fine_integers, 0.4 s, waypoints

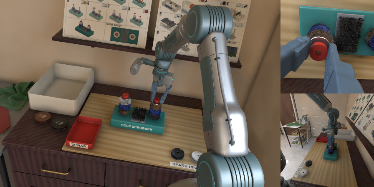R 628 142 174, 3 5 -100, 31 95 6, 27. Camera -409 270 855, 84 -5 -54, 1 -99 11
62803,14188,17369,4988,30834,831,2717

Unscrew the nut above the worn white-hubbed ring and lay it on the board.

61683,13986,17442,-8905,30225,669,0
